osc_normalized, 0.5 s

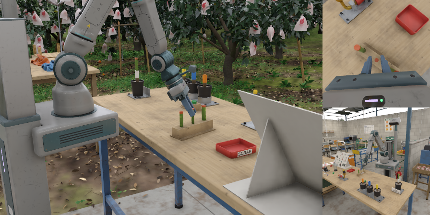R 432 -233 86, 32 -39 -87, -77 -64 1, 25. Base. Camera -485 -1195 480, 60 75 -27, 78 -63 -2

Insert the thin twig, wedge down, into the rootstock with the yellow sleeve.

[0.026, -0.035, -0.073, 0.000, 0.000, 0.000, 0.55, 0.000, 0.000, 0.000]
